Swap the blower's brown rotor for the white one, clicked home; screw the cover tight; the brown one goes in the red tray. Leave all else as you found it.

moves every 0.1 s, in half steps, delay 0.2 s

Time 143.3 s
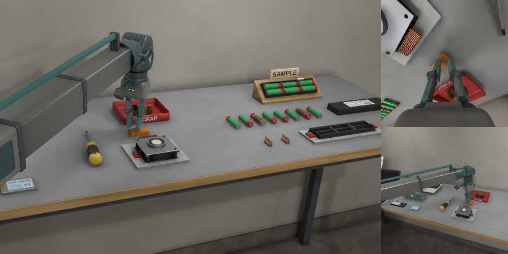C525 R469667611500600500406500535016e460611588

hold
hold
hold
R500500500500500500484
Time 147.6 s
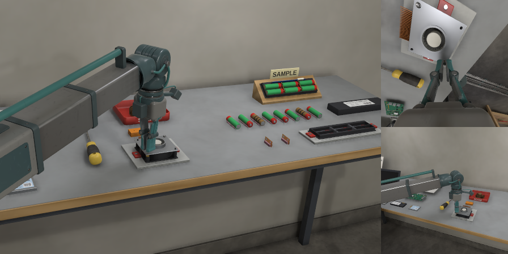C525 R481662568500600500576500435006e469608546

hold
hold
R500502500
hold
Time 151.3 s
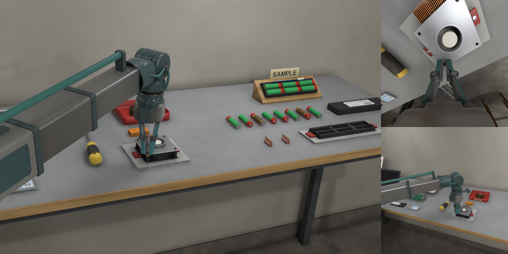C525 R481664568500600500598500478006e469609546

hold
hold
R500500500500496500510
R500500500500484500508
R500500500500442500500
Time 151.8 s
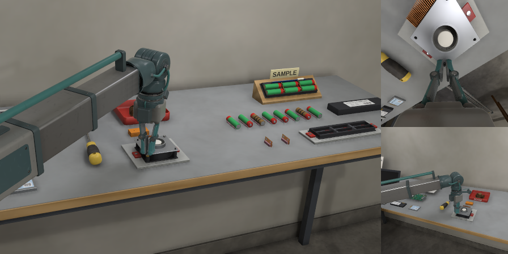C525 R481664568500600500595500470006e469609546

R500500500500396500500
R500500500500360500500
R500500500500340500500
R500500500500334500500
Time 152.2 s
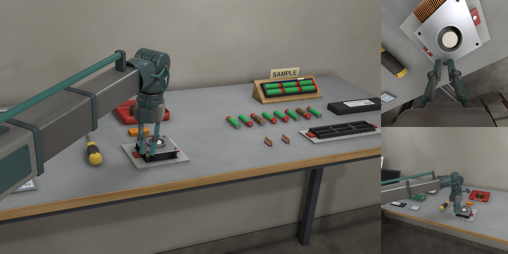C525 R481664568500600500600500492014e469609546

R500500500500330500500
R500500500500330500500
R500500500500330500500
R500500500500330500500
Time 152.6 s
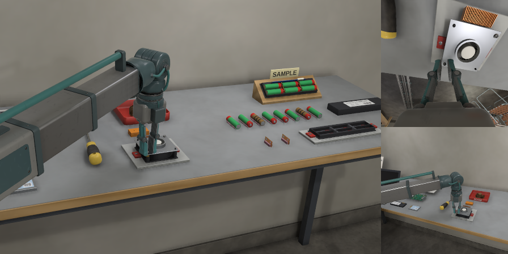C525 R481664568500600500579500561014e469609546

R500500500500330500500
R500500500500330500500
R500500500500330500500
R500500500500330500500
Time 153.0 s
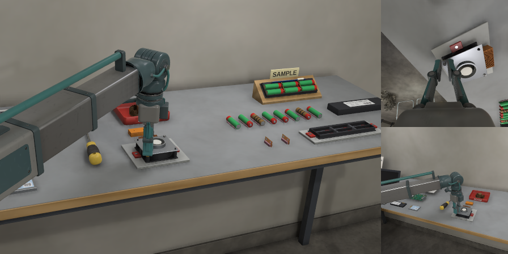C525 R481664568500600500490500599014e469609546

R500500500500330500500
R500500500500330500500
R500500500500330500500
R500500500500330500500
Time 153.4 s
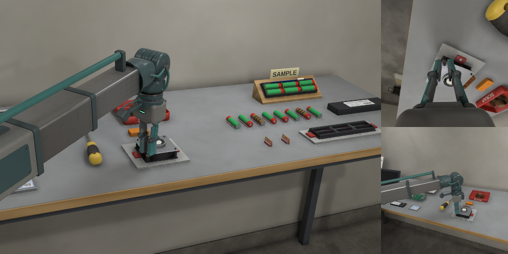C525 R481664568500600500416500554014e469609546

R500500500500330500500
R500500500500330500500
R500500500500330500500
R500500500500330500500
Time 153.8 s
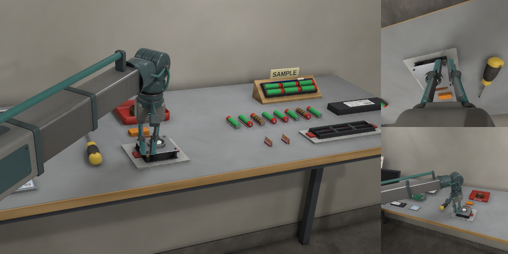C525 R481664568500600500405500468014e469609546

R500500500500330500500
R500500500500330500500
R500500500500330500500
R500500500500330500500
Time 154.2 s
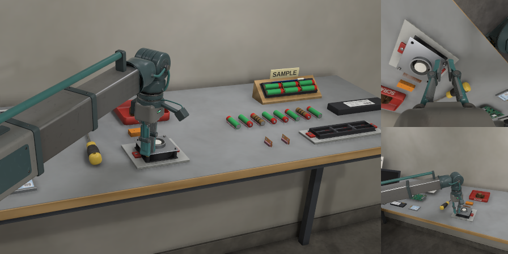C525 R481664568500600500466500406014e469609546

R500500500500338500500
R500500500500380500500
R500500500500428500500
hold
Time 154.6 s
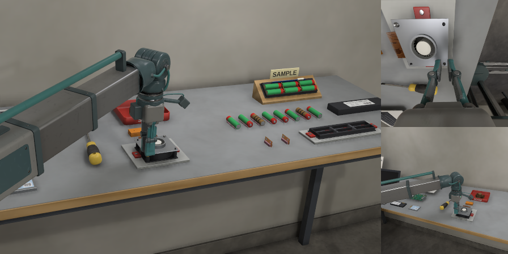C525 R481664568500600500552500415014e469609546

hold
hold
hold
R500500500502504500486
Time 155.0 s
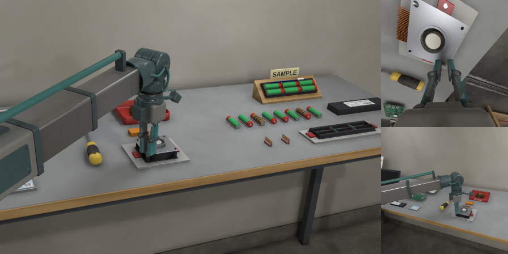C525 R481664568500600500576500435014e469609546

R500500500500514500500
R500500500500556500500
R500500500500602500500
R500500500500640500500
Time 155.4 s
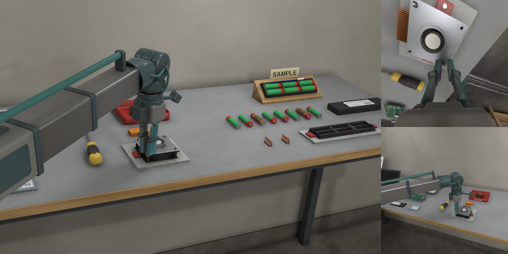C525 R481664568500600500574500432010e469609546

R500500500500658500500
R500500500500666500500
R500500500500670500500
R500500500500670500500
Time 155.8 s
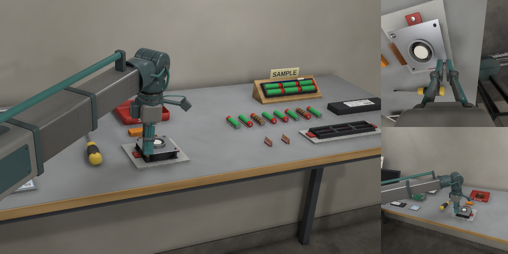C525 R481664568500600500513500401006e469609546

R500500500500670500500
R500500500500670500500
R500500498500670500500
R500500498500670500500
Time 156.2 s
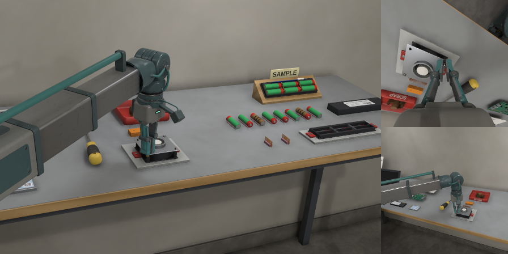C525 R481664568500600500431500428006e469609546

R500500498500670500500
R500500498500670500500
R500500498500670500500
R500500498500670500500
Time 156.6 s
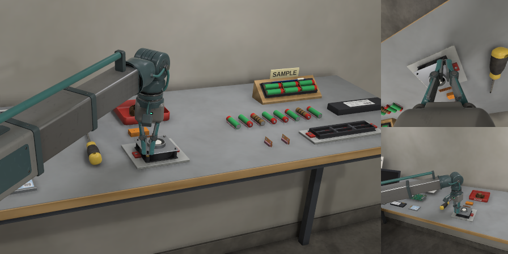C525 R481664568500600500400500509006e469609546

R500500498500670502500
R500500498500670502500
R500500498500670502500
R498500499500670500500
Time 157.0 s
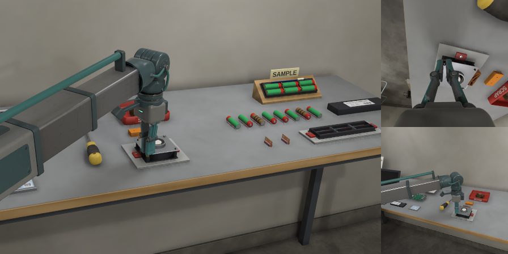C525 R481664568501600500445500584006e469609546

R498500499500670500500
R498500499500670500500
R498500500500670502500
R498500500500670502500
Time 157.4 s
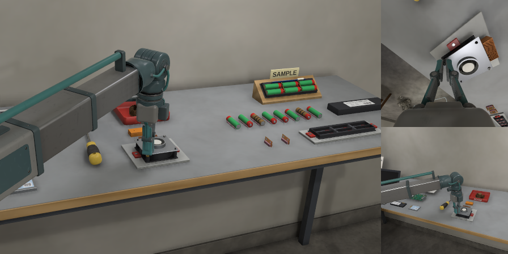C525 R481664568501600500531500595006e469610546

R498500500500670502500
R500500500500670500500
R500500500500662500500
R500500500500622500500
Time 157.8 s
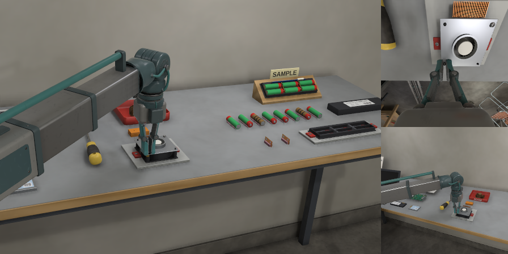C525 R481664568500600500594500534006e469610546

hold
hold
hold
hold
